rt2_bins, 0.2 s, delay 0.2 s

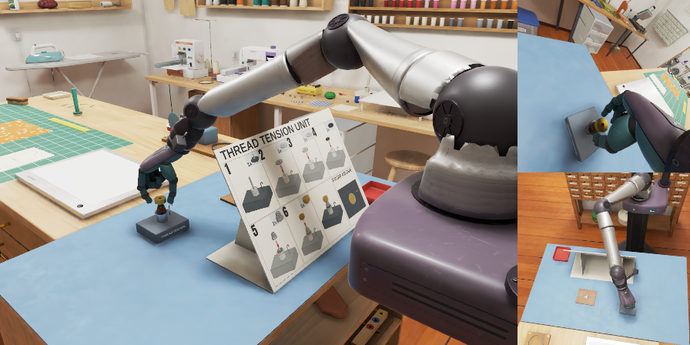R 724 2 92, -1 -1 -100, 80 59 -2, 22, tips 14 21 124, 16 72 125, 6 44 72, -10 40 62, -21 39 57. Base. Camera -49 541 546, 60 -70 -39, -76 -65 -1

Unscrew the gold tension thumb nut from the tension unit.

0 128 127 128 127 128 78 198 128 128 128 128 128 128 128 128 128 128 128 129 128 128 129 128 128 128
